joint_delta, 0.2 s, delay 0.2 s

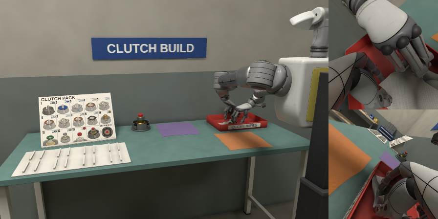R joints 68 38 -77 82 119 -37 -58, 665 -6 39, 4 25 -97, -1 97 25, 34, tips 14 25 134, 25 76 136, 7 76 135, -11 43 71. L joints 79 17 -80 44 109 -62 -55, 754 12 40, 0 21 -98, 0 98 21, 20, tips 14 -26 134, 16 -76 136, 7 -47 80, -11 -43 71. Torso joints 811. Base. Camera -843 885 564, 94 -23 -25, -24 -97 0

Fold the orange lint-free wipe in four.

R496506504502501496496501t500500500i500500500m500500500r500500500 L501492502493498499501499t500500500i500500500m500500500r500500500 B500500500
